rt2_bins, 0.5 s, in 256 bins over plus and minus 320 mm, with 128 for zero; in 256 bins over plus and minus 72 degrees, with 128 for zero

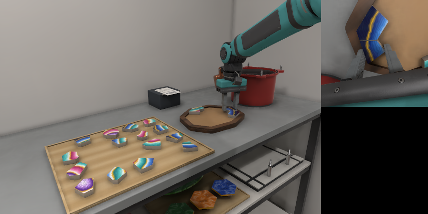R 541 -214 33, 1 0 -100, 45 89 1, 38. Camera 23 556 359, 74 -58 -33, -63 -78 -4

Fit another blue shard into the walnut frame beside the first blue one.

0 128 128 128 128 128 127 132
